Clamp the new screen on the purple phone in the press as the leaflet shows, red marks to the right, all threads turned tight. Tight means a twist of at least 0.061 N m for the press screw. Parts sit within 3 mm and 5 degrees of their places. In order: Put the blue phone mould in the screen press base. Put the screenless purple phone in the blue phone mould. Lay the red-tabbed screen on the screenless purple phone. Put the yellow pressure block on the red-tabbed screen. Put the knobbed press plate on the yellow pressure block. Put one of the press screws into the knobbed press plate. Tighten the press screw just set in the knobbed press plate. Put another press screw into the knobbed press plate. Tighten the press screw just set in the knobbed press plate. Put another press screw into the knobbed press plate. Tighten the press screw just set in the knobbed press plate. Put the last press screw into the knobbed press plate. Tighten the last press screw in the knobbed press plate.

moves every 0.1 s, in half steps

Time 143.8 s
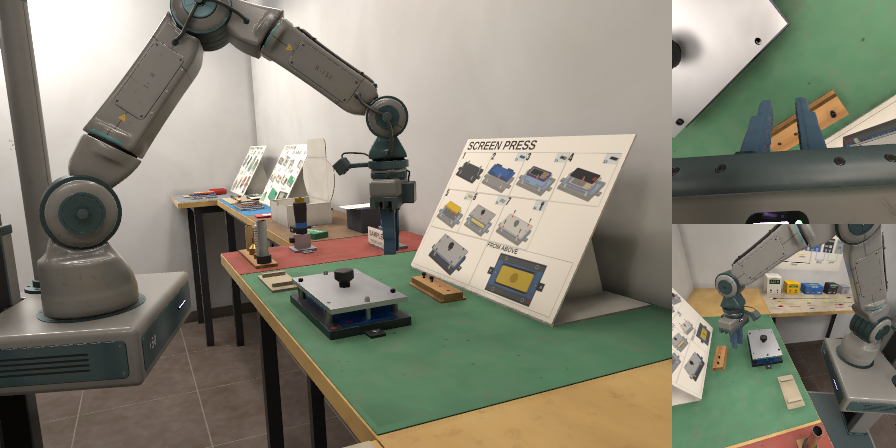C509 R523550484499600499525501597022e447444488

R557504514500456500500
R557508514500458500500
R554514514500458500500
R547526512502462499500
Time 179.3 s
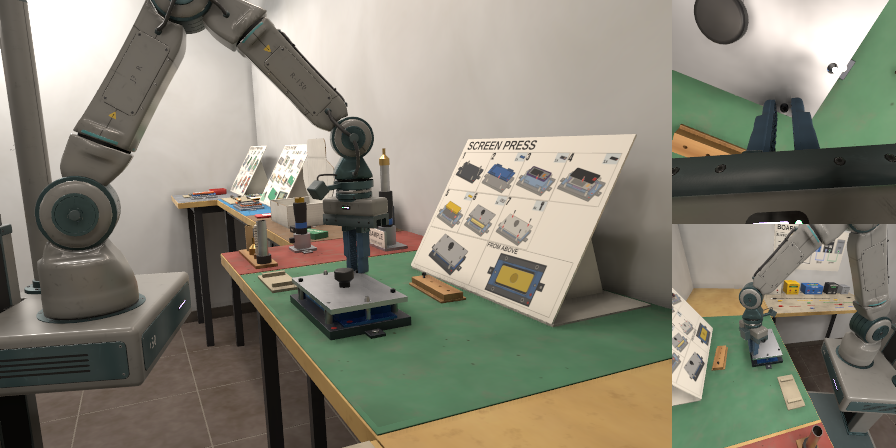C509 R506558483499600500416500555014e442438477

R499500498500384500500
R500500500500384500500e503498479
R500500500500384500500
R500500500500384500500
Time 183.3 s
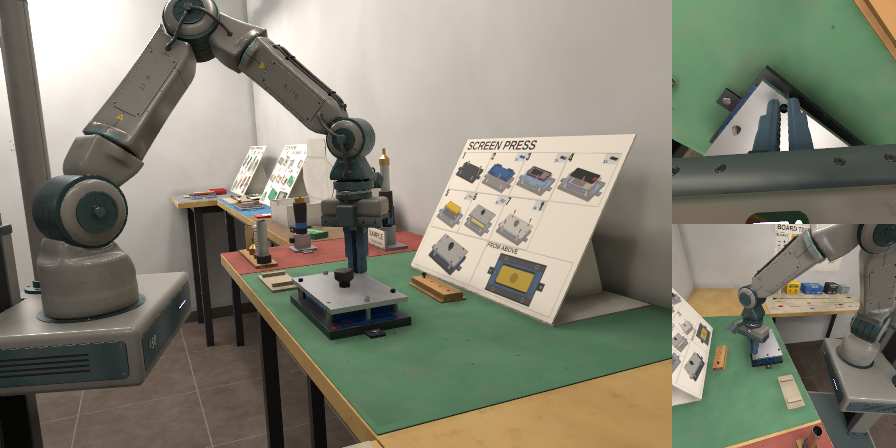C509 R506557483500600500588500453007e439446504

R499502498500552500500
R499502498500552500500e498514528
R499502498498550501500
R499502498498550501500
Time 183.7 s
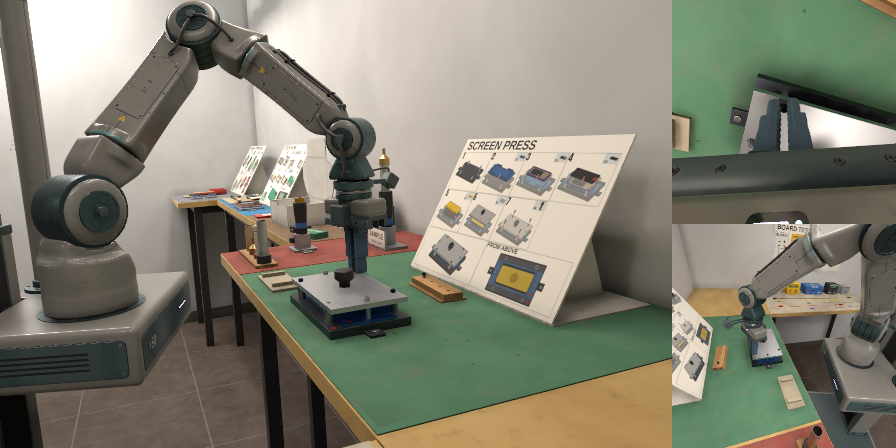C509 R506557483500600500567500426007e439448510

R499502498500552500500
R499502498500550500500
R500500500500500500500
hold
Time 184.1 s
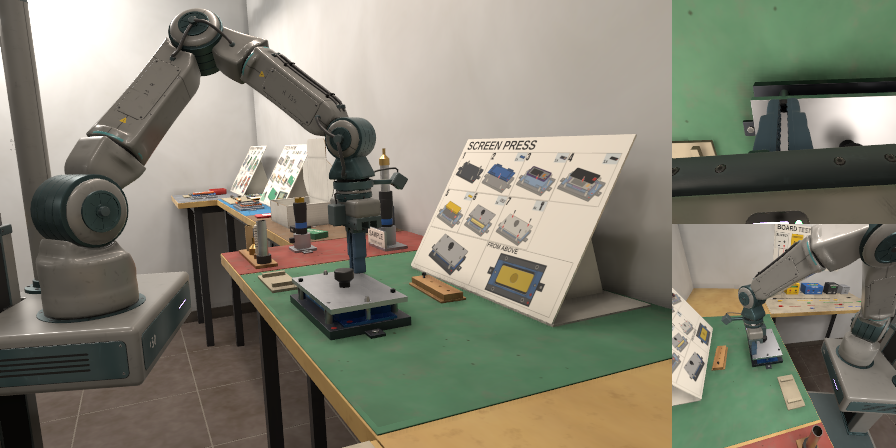C509 R506557483500600500539500408006e438450512

hold
hold
hold
R500500500500500500516
hold
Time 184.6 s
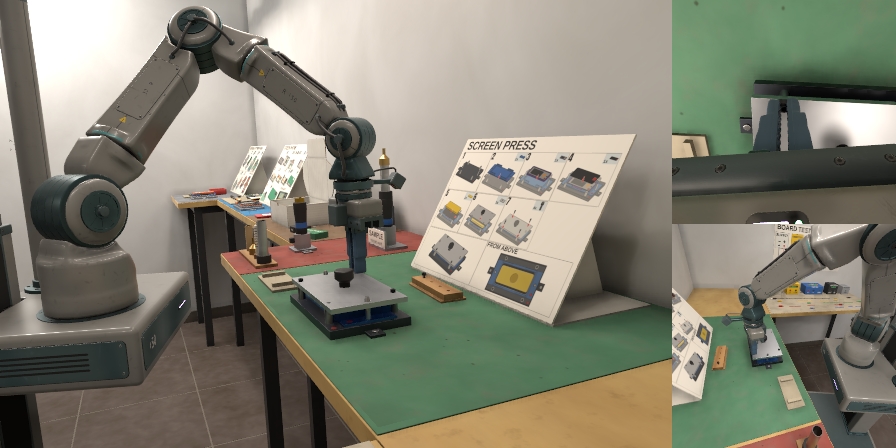C509 R506557483500600500547500412015e438449512

hold
hold
hold
R500492500
R500480500
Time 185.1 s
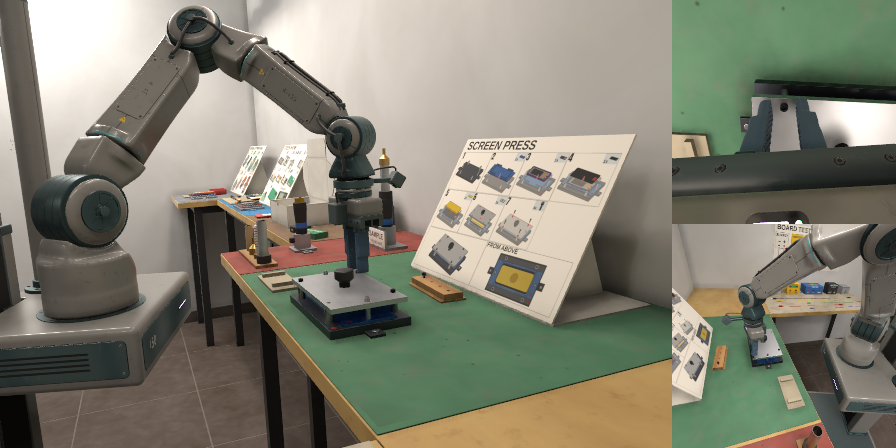C509 R506557483500600500547500412022e438449512

R508470503500480500500
R522468507500452500500
R533474511500428500500
R538484517500410500500
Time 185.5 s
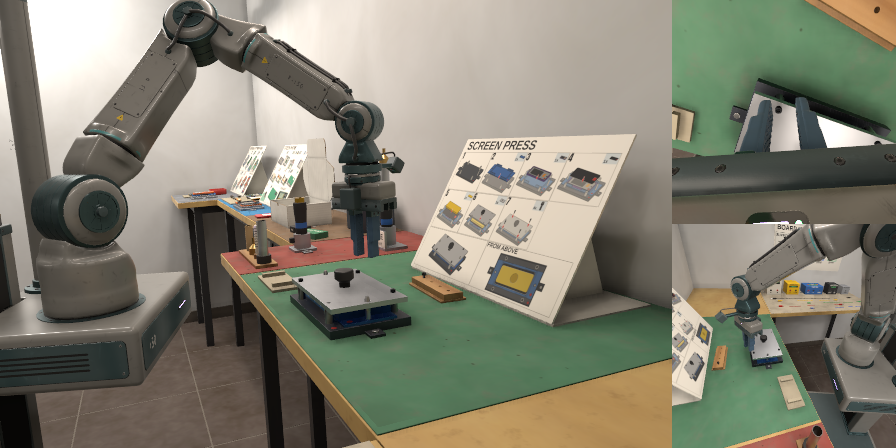C509 R510551485500600500573500431022e438447508

R540492519500402500500
R541496517500400500500
R541498517500400497500
R540498516500400497500e527508482
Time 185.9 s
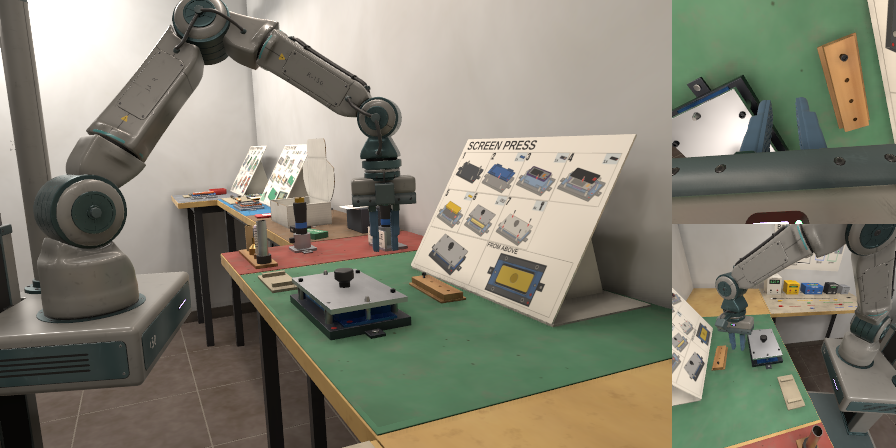C509 R520549489500600500600500509022e444447502

R538500517500398500500
R540502519500398500500
R541504517500400500500
R540506516500400500500
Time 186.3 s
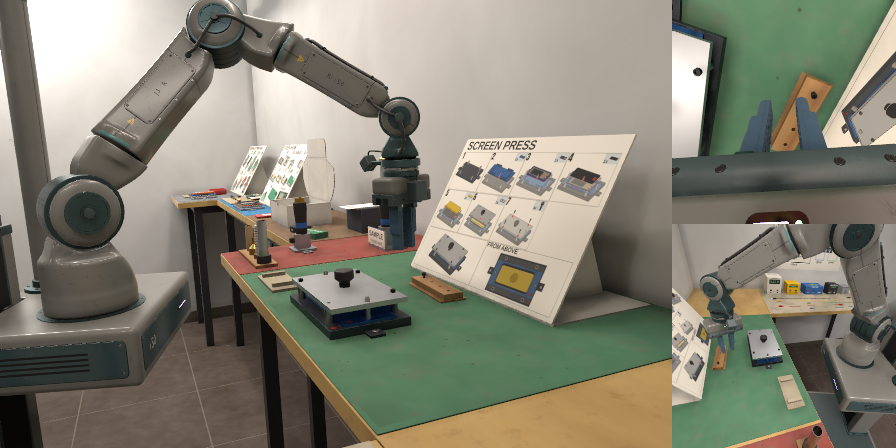C509 R529550493499600499565501576022e450450497

R538514517500400500500
R534520515500400500500
R529528512500406500500
R521536509502418499500
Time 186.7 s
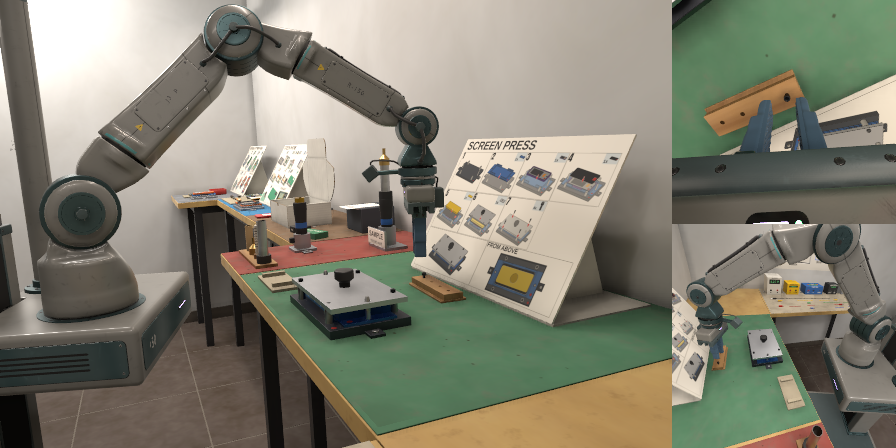C509 R536555496499600499499501600022e458454493

R512536505502444499500
R505526503499474498500
R501514502
hold
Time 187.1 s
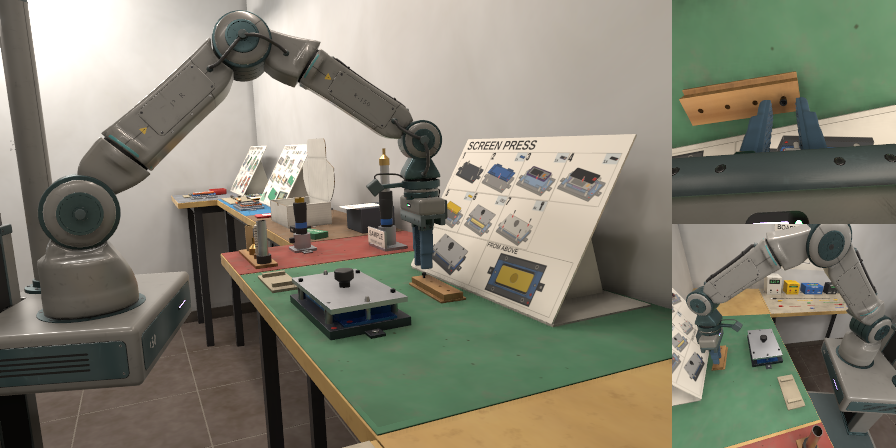C509 R537560496500600499480501598022e461457492

R499500498
hold
R500500500
R500506500
R500516500503500500500
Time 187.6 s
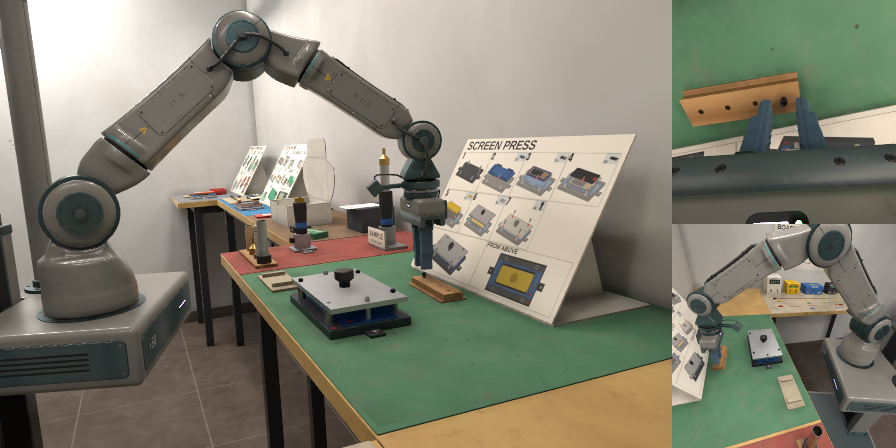C509 R537560496500600499480501598022e461457492

R502520499
R502516499
R500510500
hold
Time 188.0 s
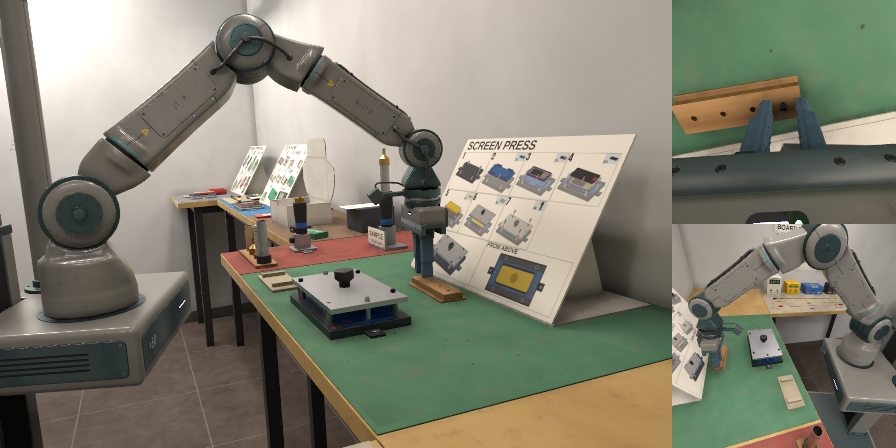C509 R537564496500600500480500598022e463458491

hold
R499500498500500500478
hold
hold
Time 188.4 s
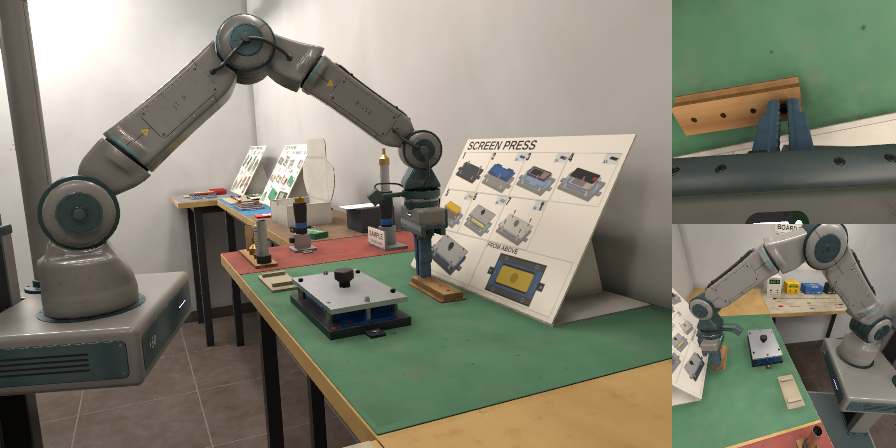C509 R537564496500600500480500598007e463458491

hold
hold
R500490500
R500476500e491494505
R499452498500490500500
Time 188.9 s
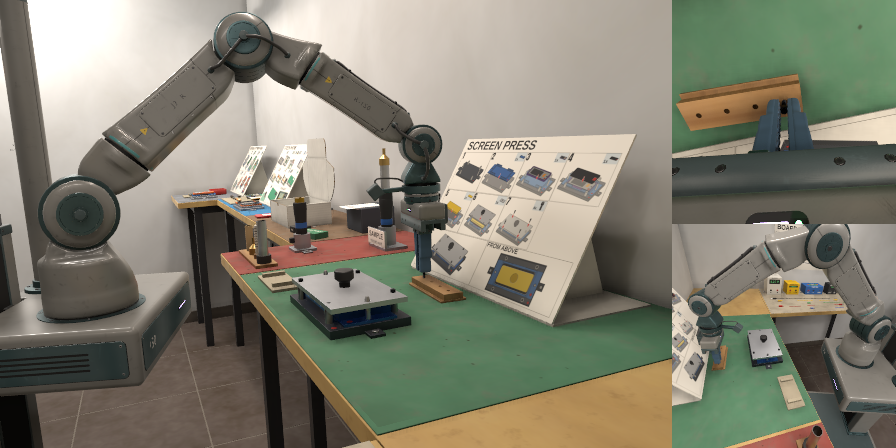C509 R537561496500600500479500598007e462458492

R499430498500474500500
R492422488500458500500
R485430479500446500500
R473446465498440501500
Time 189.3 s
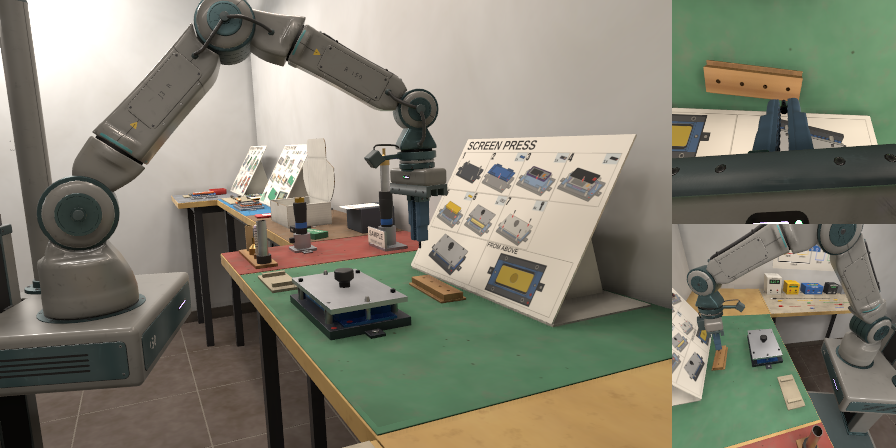C509 R535545493500600500448500585007e456450487

R465464453498440501500
R459480446500440500500
R454490444500440500500
R454496444500440500500
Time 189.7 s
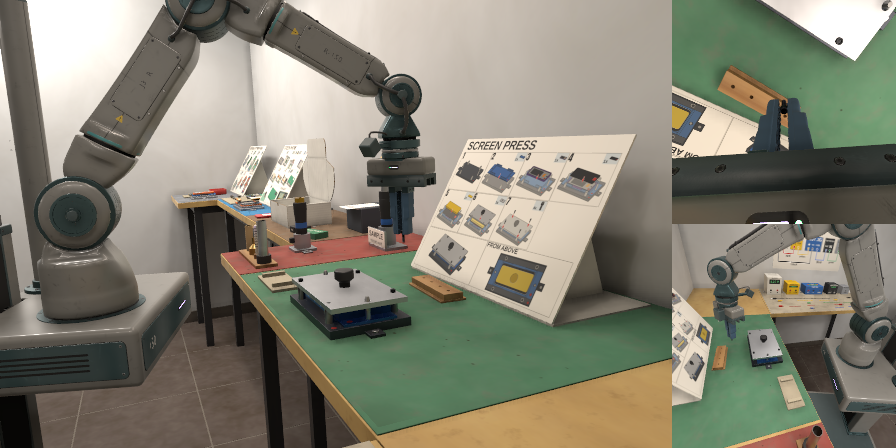C509 R525541481500600500415500553007e448442478

R456500443500440500500
R458500442500440500500
R455500441498438501500
R454500444498438501500
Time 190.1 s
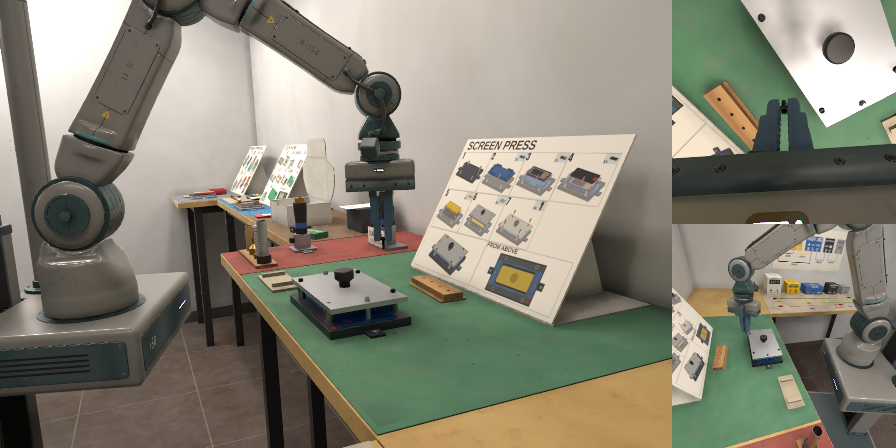C509 R515541469499600500400499510007e441437469

R456500443500440500500
R455500441500440500500
R455500441500440500500
R456500443500440500500
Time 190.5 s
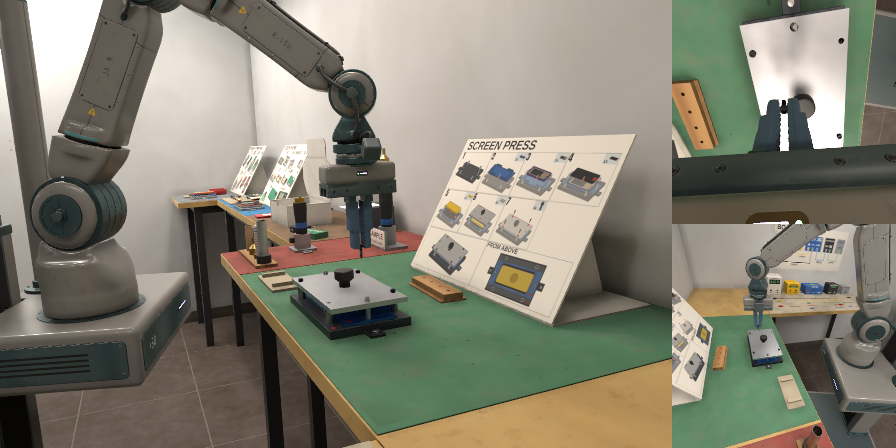C509 R506542456500600500406500465007e434434463

R456500443500438500500
R456508443500438500500
R456516446500440500500
R464532455498450501500
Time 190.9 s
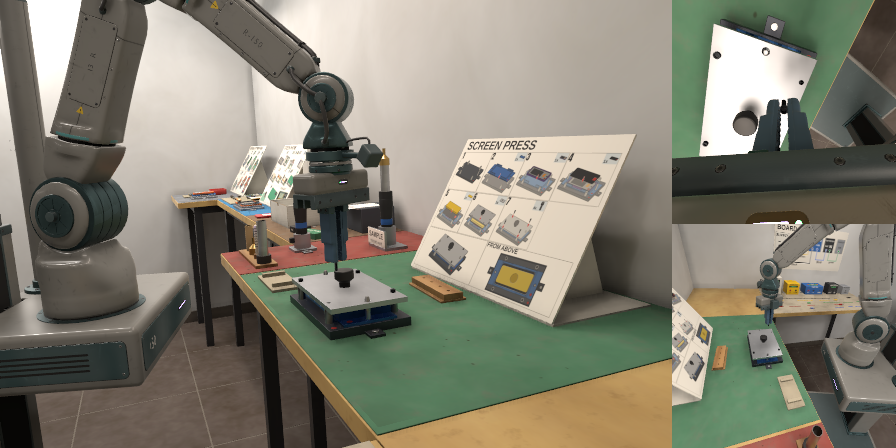C509 R496544444500600500431500428007e428431458

R474546467498464501500
R486546481500480500500
R493532492500492500500
R499516498
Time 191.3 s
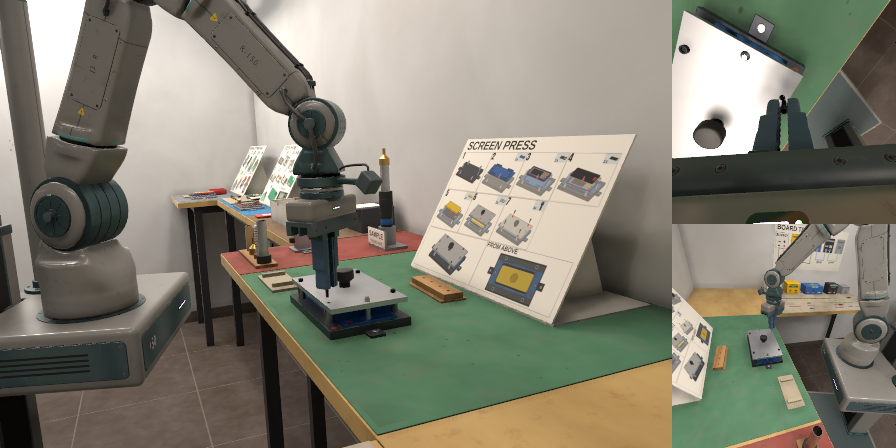C509 R493552441499600500441499419007e431433455

hold
hold
hold
R500502500
R501508502502500499500
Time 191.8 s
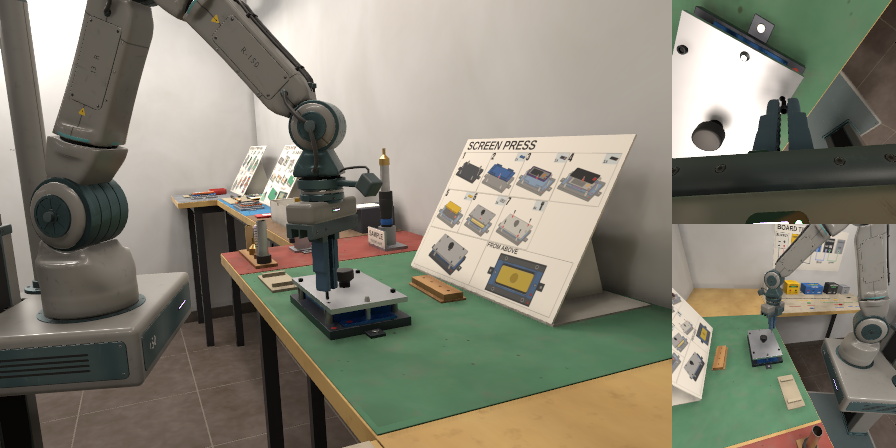C509 R493553441499600500441499419007e431433455

R500510503
R498510501e510502505
R500510500
R500512500
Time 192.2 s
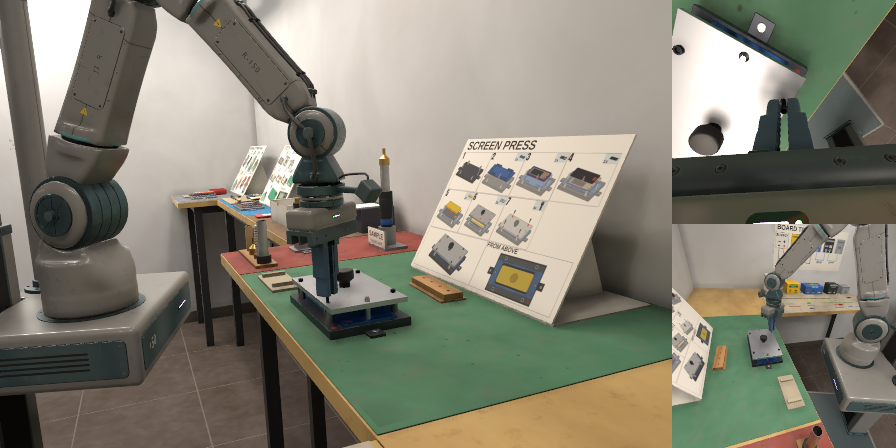C509 R493555441500600500441500419007e433433455

R500512500
R500510500
R500508500
hold
